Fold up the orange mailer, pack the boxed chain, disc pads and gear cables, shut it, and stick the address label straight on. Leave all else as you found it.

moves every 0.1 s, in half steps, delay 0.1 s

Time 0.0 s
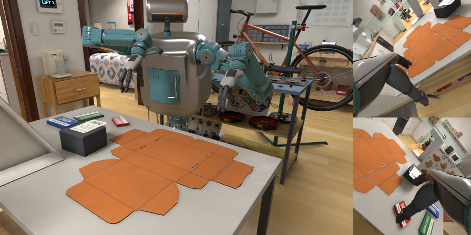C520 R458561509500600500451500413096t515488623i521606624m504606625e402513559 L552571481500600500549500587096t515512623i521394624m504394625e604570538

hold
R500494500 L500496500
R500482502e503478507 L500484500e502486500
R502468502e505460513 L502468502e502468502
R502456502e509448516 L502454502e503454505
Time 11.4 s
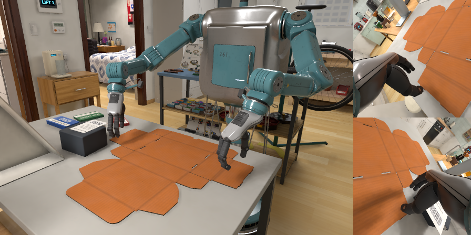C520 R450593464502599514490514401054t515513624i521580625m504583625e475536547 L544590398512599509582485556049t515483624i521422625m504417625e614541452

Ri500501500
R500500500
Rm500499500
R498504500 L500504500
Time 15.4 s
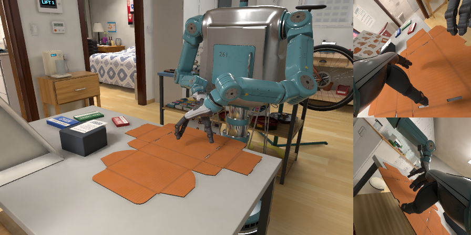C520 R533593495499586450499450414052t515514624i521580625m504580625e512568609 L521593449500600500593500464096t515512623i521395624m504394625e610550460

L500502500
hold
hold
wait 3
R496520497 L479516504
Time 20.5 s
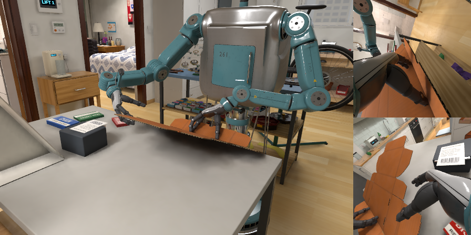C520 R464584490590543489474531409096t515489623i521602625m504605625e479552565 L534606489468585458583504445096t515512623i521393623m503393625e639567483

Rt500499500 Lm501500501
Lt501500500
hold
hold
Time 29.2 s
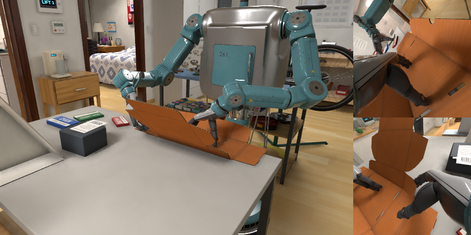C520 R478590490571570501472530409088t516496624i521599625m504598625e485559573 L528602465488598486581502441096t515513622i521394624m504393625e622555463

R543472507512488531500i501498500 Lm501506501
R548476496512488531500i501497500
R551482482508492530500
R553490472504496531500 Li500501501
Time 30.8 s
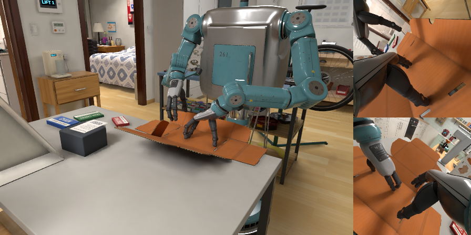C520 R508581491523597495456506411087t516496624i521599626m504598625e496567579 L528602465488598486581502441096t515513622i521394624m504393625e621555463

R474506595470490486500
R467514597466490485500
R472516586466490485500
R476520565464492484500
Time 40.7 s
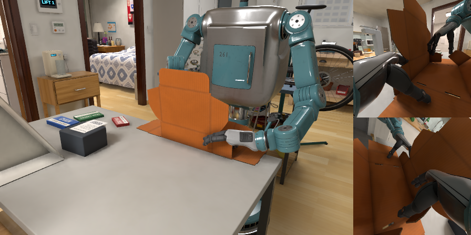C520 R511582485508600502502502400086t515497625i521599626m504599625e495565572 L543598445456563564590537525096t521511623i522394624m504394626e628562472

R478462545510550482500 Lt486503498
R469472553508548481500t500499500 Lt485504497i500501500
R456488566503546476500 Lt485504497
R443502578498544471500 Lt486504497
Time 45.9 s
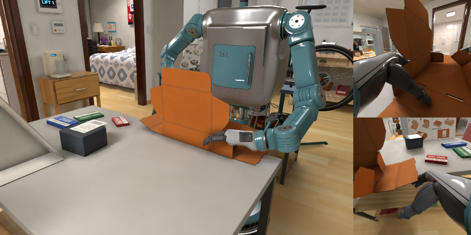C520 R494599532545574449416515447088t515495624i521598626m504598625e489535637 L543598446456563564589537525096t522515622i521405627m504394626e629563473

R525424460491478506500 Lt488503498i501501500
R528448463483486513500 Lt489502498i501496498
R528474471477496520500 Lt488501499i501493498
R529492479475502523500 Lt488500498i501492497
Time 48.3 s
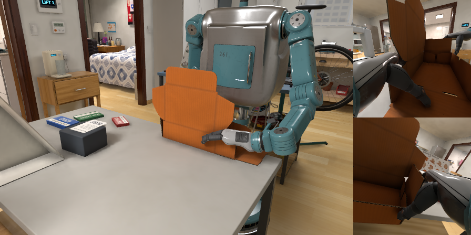C520 R506586502496586449422465448089t514495624i521598625m504598625e528569611 L543598447465563569592537513096t520515621i521393624m504394626e623559468

R500502498t503504501
R503502495500492502500 Li502500500
R511502488501478504500 L502512502499498504500
R514502482503468507500t503504501e431496500 L502512500499494504500
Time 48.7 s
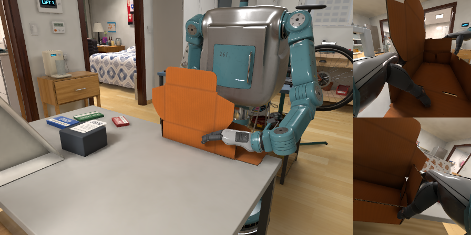C520 R508586501498586449427464442088t515496625i521598625m504598625e525569611 L542598447465563569592537514096t520515620i521393624m504394626e623560468

R516504481503464507500e421492498 L504512501497494504500t486499499i502500501
R515504485501470504500t502502500 L504512501497494504500i502500500
Ri503497501 L504512501499492504500
R507504495500492498500i503496502 L504512501499494504500
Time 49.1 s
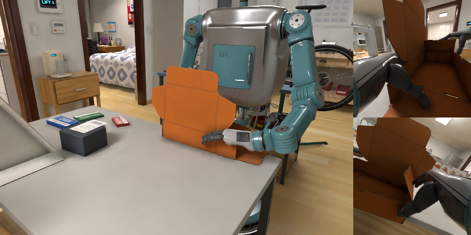C520 R509586498503586449440461430086t518498625i519601624m504598625e513567611 L543598447461564567591536519096t518517620i523393624m504394626e626561470

Rt499499500i504495502 Li499501501
Rt498497500i504494502
Ri505493501
Li499500500
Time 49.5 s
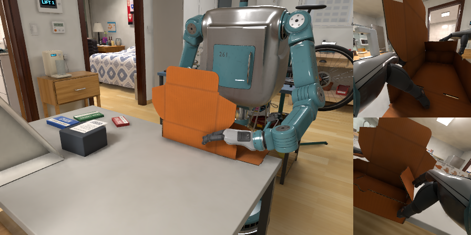C520 R510586498504586449440462430088t516496625i519600625m504598625e513567611 L543598447461564566591536519096t517517619i522395624m504394626e626561471

Ri505494501
hold
Rt499501500i503495501
hold
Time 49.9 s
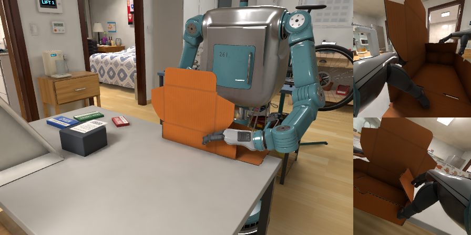C520 R510586498505586449441462429088t515495625i522598625m504598625e513567611 L543598447461564566591536519096t517517620i521394624m504394626e626561471

hold
hold
Rt500501500i501496501
R505504495504496501500 L502514500499498504500t489498500
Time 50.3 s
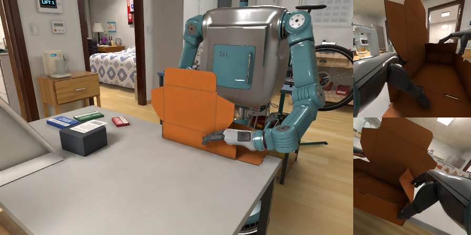C520 R510586498505586449441462429088t515495624i523597625m504598625e513567611 L543598447461564566591536519096t517517620i521394624m504394626e626561471

R509504488511488506500t500502500 L504514501499494504500
R510506482516484510500 L504514499499492506500
R508508481519484508500t500502500i501497500 L504514499499492504500
R508510483522488504500i500498500 L504514499499492504500
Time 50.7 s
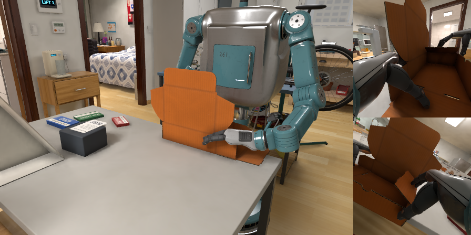C520 R511587496504591458449466421088t514494624i522596626m504598625e507568605 L543598446458564564590536523096t517517620i521394624m504394626e628562472

R505512487522492501500t501503500i500499500 L504514501499492504500
R504512491520492500500i500501500 L504514501499492506500
R506512491514484503500t502504501i500502500
R510514490514480503500i499503500m501497501
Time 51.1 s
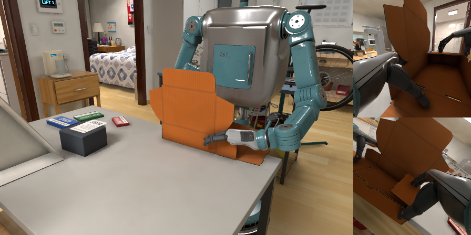C520 R512587494503595469456474414089t514495624i522596626m503601624e503568598 L543598445454564562589537527096t517517620i521394624m504394626e630563473

R508516489523486499500
R504520489531492496500m501495501 Lt490498500
R502522490536496495500
R502520492536498495500t501504501m500495501 L499514504499500504500
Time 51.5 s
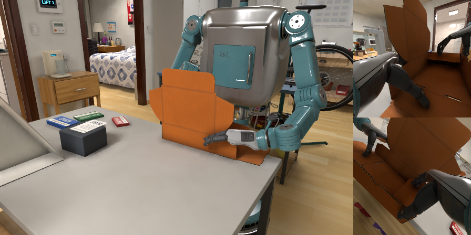C520 R513590493505599487462490408088t515496624i521598626m505599625e500568588 L543598445454564562589537528096t517516620i521394624m504394626e630563473

R501520496535498497500 Li500501501
R502520498535498499500m499496501 L501514504
R502518498536500503500
R500518500536504505500
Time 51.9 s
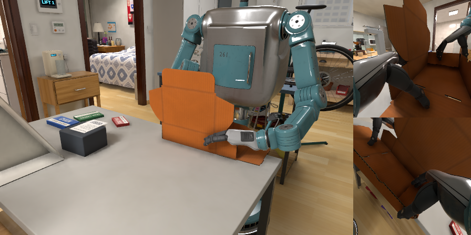C520 R514593493505599511464512408086t515496624i521598626m505597626e500568575 L543598445455564562589536527096t517516620i521395624m504394626e630563473

R498514502530508504500
R498512502522508503500 Li500499500
R498508502t501502501m499499500
Lt491499500
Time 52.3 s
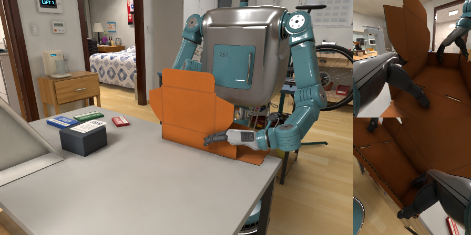C520 R514594494503596526460525412086t515496624i521598626m505596626e501567568 L543598445455564562589536527096t517516620i521394624m504394626e630563473

Rm498500500
hold
R495504505499496504500m498500500
R493506515496480511500
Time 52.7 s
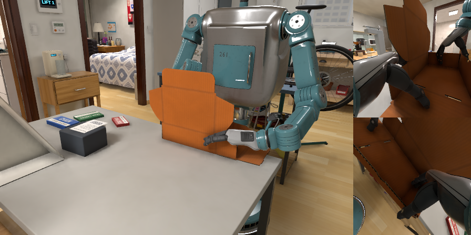C520 R514594494502597526461525411087t516496625i521598626m504597626e501567568 L543598445455564562589536527096t517517620i521394624m504394626e630563473

R489506522492464517500m499500500
R485506523489456512500t499500500i500501500m499500500e453484549 L498518508499506504500
R482506517488454508500t499504501i500497501m500497500 L498518508499508504500i501501501
R480508510489456506500t499514501i500490501m500494500
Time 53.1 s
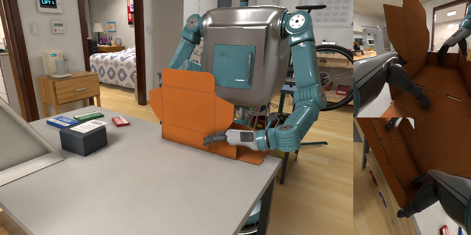C520 R511595498487598517488515402085t516498625i521598626m504599625e492564578 L543598445457564564590536525096t519517620i521394624m504394626e628562472

R479508504487458505500t500520501i499486501m500492500
R478510497487458505500t501530499i499481501m500488500
R479510494486460507500t501524498
R480506488488468508500t501520496i500487498m500487499
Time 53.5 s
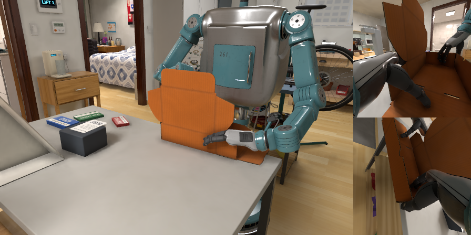C520 R507597498479598502518506402048t516521626i520578628m505591626e484559586 L543598445457564564590536525096t519516620i521394624m504394626e628562472

R483504482491474506500t502529489i500475492m500471496 L501516506
R482504480492474507500t500518493i500482494m499475497 Lt488499499
R482504480492476507500t501509498i500494499m499489499
R480504479492478507500t502500501i500507502m500506499
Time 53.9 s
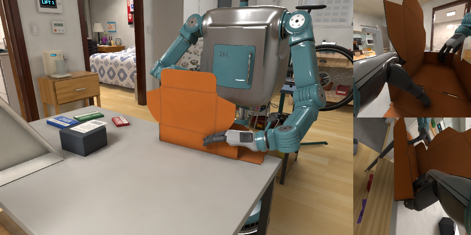C520 R504597494475596490538501407030t513527623i521565624m505578626e480556587 L543598445456563564590536525096t520515621i520393623m504394626e628562472

R482502480492478509500t503499502i500509503m500510500
R484502480492478509500t502497501i499508502m500510500 Li502503501
R485504483492476511500t501501500i499501500m500503500
R485502483490476510500t500501500i500499500m500501500 Li502504501
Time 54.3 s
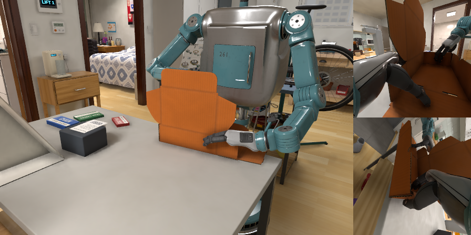C520 R501598490471594480553498415041t516525625i520575627m505588625e476553586 L543598445456563564590536526096t520515620i520393623m504394626e628562472

R488502481489476512500t500497500i500502500m500503500 Lt487500499i502506502
R488502481489476512500i500503500m500502500 Li502507502
R488502481491476512500t500499500i499499500m500497500 Li502508502
R490500481491476512500m500495500 Li502509502
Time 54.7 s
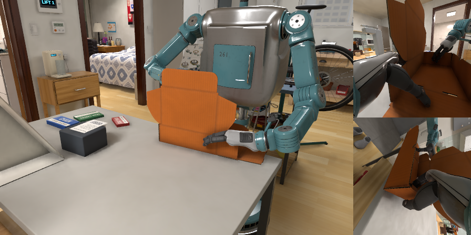C520 R498598485468589467568498427045t516523625i521578627m505589625e473549585 L543598445456563564590536525096t520515620i521395624m504394626e628562472

R490502481489478512500t499499500i500494499m499496500 Li501511503
R492504482487478512500m499493500 Li501513504
R492504482487478512500t499501500i501496499m499489500 Li501514504
R492502482489478512500m500488500 Lt487499499
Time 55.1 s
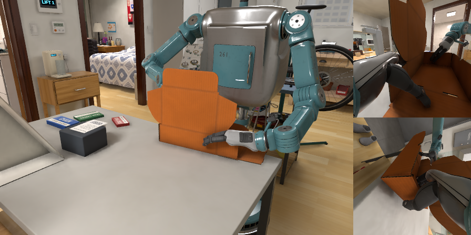C520 R496598481466582454579499439039t515523625i521573626m504580625e471547583 L543598445456563564589537526096t520516620i521397625m504394626e628562472

R491502484490482510500t500505500m500488500
R491502492t500505500m500488500 Lt486499500
R494500501t500505500m500495500 Lt486498500
Rt500505500m500500499
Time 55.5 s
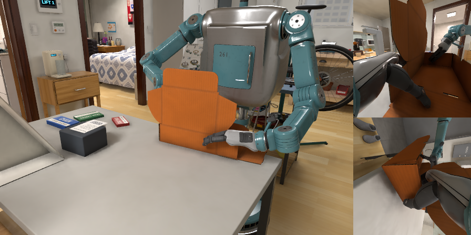C520 R495598479467579448584500446027t515528625i521572626m504569626e469545582 L543598445455563564589537526096t519517620i521398625m504394626e628562473

Rt500505500m500501499
Rt500505499
Rt500506500
Rt500501500 Li500512502
Rt501509497i499492499m500496499
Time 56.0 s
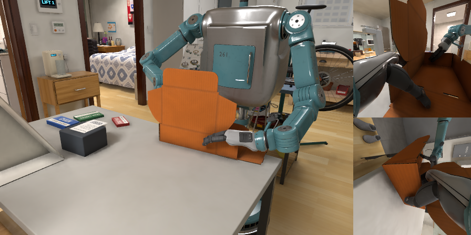C520 R495597479467579448584500446023t515534625i521573626m504570626e469544582 L543598445456563564589537526096t519517620i521398625m504394626e628562472

Rt502521491i499484496m500491497
Rt503530486i499478493m500488496
hold
Rt503528487
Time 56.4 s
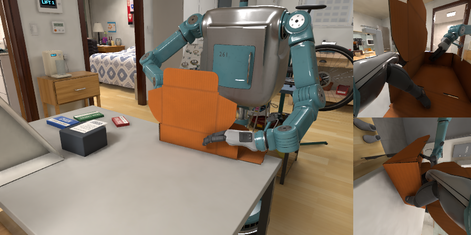C520 R494598479467579448584500446014t515537623i521567624m504566624e469544582 L543598446456563564589537526096t519517620i521399625m504394626e628562472

Lt486497500
Ri500485495
Li501512503
Rt502523489m501493498
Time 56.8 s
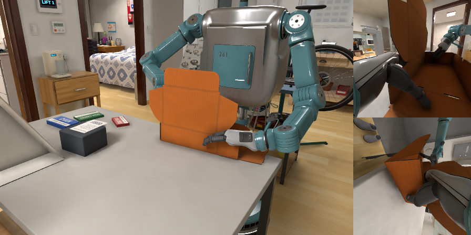C520 R494598480466579448584500446004t516542622i521561623m504563623e469544583 L543598445456563564589537526096t519518619i521400626m504394626e628562472

Li501510502
hold
Lt485496500
R505496495 Li501509502
Ri499490497
R505496495 Li501510502
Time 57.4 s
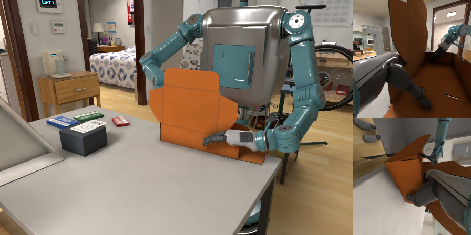C520 R494597480466579448584500446004t516542622i521561623m505562624e469544583 L543598445456563564589537526096t519518619i521400626m504394626e628562473

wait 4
Rt501515494i500494498m500496499
Rt500503499i500499500m500499500
Rt500499500i500501500m500501500
Rt500499500i500502500m500502500
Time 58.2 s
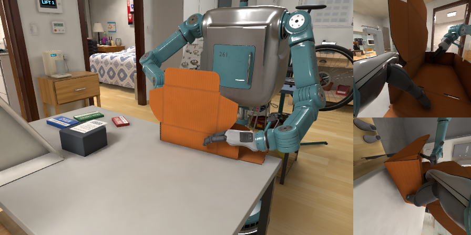C520 R494597480467579448584500446008t516539623i521561624m504563624e469544582 L543598445455563564589537526096t519518619i521400626m504394626e628563473

Rt500500499i500502500m500502500
Rt499499499i500503500m500503500
Rt499491500i500506501m500505500
Rt498487501i500506501m500504501
